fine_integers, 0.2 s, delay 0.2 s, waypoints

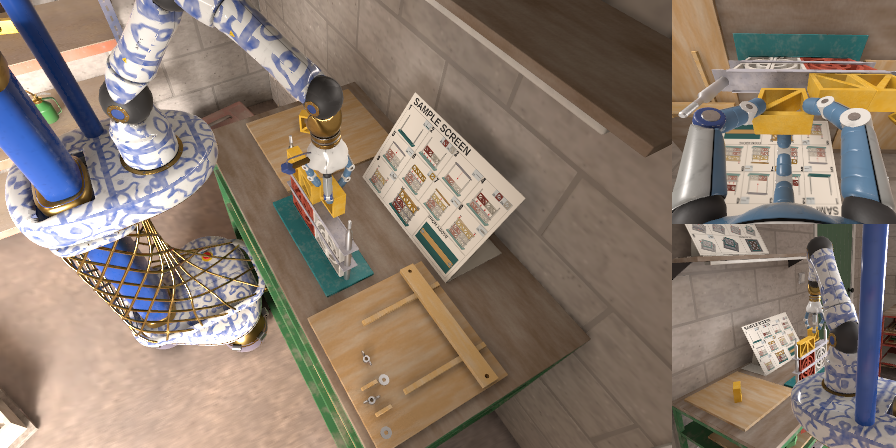R 392 -369 255, 5 0 -100, 48 88 2, 45, tips 0 -32 146, 28 17 146, -23 13 148. Base. Camera 105 -931 992, 28 51 -81, 88 -47 0
39244,-36926,25508,7697,29959,166,4496,0,-3194,14636,2807,1663,14637,-2324,1350,14775,0,0,0

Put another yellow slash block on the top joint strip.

37726,-36805,24685,7719,29985,122,3117,0,-2629,14481,1964,1881,14470,-751,336,14071,19,40,0
